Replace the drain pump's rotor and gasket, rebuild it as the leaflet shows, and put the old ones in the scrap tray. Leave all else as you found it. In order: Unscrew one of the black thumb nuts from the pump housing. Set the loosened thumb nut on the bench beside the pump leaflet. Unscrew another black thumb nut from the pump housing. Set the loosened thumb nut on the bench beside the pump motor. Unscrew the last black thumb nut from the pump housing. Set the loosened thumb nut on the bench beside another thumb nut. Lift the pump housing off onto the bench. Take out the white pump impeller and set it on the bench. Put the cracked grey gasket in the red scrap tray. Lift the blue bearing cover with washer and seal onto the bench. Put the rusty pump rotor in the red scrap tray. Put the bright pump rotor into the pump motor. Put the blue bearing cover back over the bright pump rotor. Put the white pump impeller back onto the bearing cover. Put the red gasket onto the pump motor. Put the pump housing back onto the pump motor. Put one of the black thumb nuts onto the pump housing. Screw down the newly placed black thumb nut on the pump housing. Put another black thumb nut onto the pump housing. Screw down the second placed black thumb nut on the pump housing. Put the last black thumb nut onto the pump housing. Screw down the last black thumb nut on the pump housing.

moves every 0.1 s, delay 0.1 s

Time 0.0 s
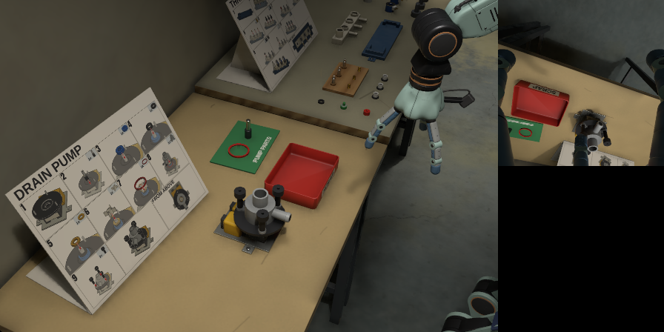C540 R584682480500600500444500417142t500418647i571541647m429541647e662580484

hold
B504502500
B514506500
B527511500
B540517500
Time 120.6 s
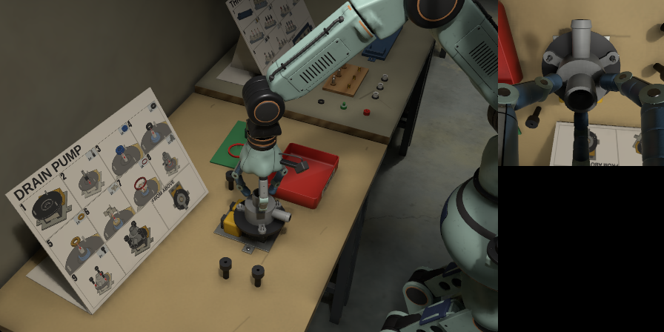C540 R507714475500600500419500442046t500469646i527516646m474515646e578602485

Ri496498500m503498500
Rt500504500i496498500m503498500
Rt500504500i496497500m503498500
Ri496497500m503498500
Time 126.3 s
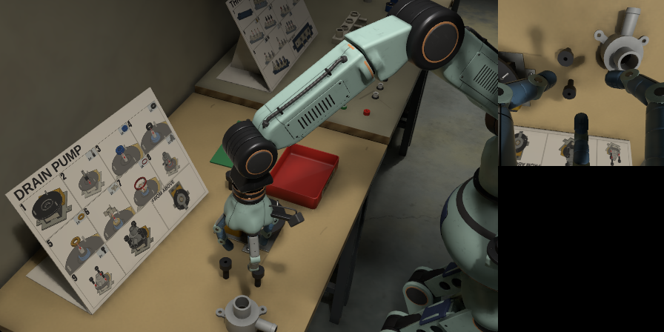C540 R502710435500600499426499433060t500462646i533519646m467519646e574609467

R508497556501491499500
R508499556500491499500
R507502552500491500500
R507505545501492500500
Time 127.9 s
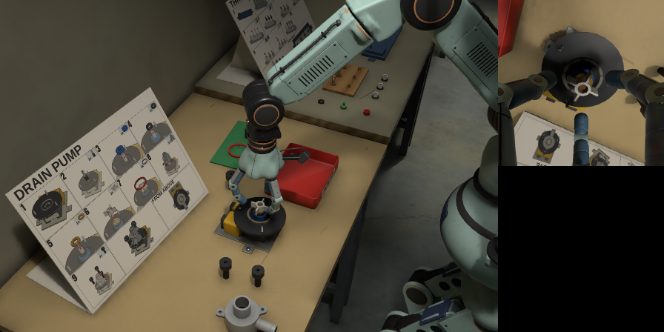C540 R508718476500600500457500410060t500462646i533519646m467519646e577603486

R501510500
R500506500
hold
hold
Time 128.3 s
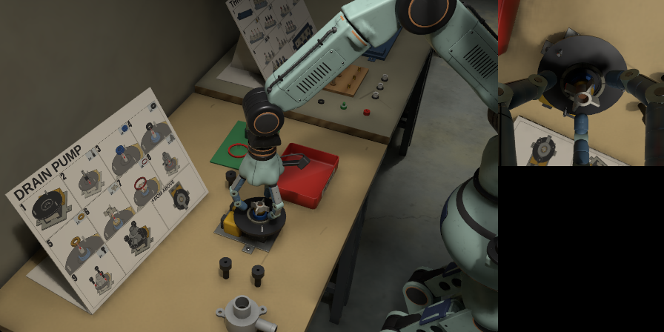C540 R508721476500600500458500409060t500462646i533519646m467519646e575604485

hold
Rt500504500i496498500m503498500
hold
Rt500504500i496498500m503498500
Rt500504500i496498500m503498500
Rt500504500i496498500m503498500
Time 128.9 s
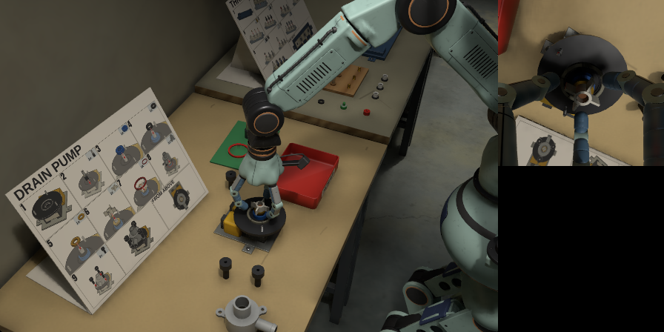C540 R508721476500600500458500409053t500466646i530517646m470518646e575604485

Rt500504500i496498500m503498500
Rt500504500i496498500m503498500
Rt500504500i496498500m503498500
Rt500504500i496498500m503498500
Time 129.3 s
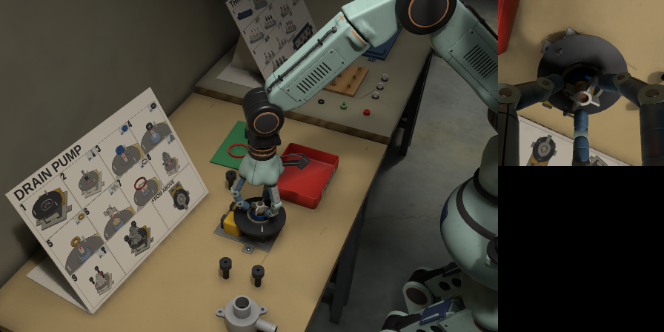C540 R508721476500600500458500409044t500471646i525515646m473516646e575604485

Rt500504500i496498500m503498500
Rt500504500i496498500m503498500
Ri496498500m503498500
Rt500498500i496497500m499501500
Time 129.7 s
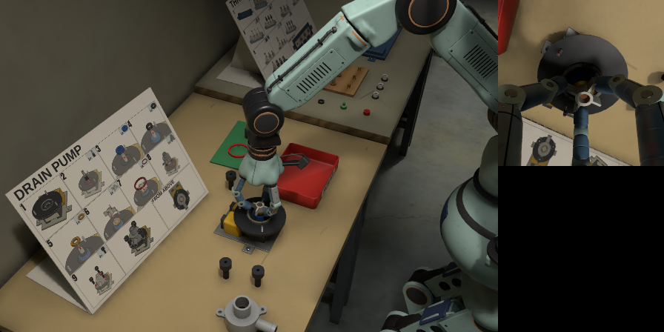C540 R508721476500600500458500409035t500475646i521513646m476514646e575604485

Rt500502499i498498499m502499499
Rt500506498i495496497m506496498
Rt500510496i492495495m511494496
Rt500509497i493495496m509494496
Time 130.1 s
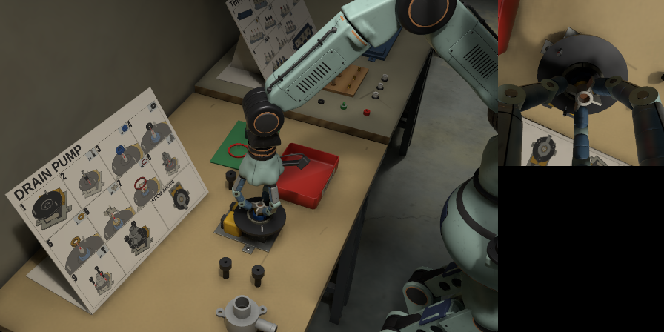C540 R508721476500600500458500409032t500475646i518511646m478513646e575604485

Rt500509497i495494497m505495498
Ri494494497m504496498
Rm503496499
Ri496494498
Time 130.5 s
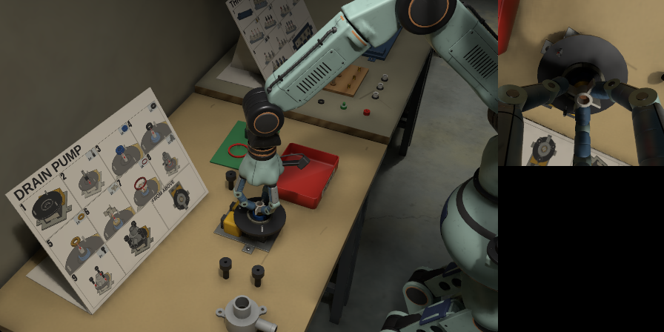C540 R508721476500600500458500409025t500476646i514511644m484512644e575604485

hold
hold
R500499500
R500492500
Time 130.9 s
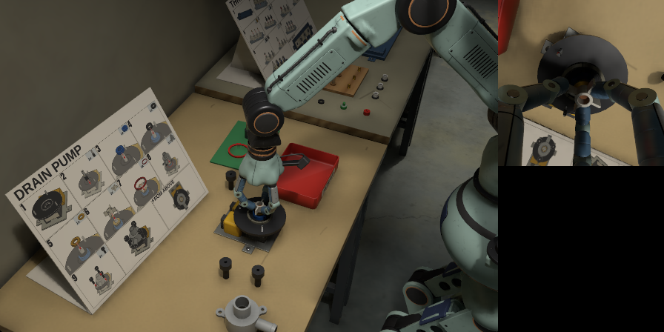C540 R508721476500600500458500409025t500476646i514511644m485511644e575604485

R501484498500499500500
R504482492500497500500
R508486484500494500500
R514491470500491500500i496493497m502495498
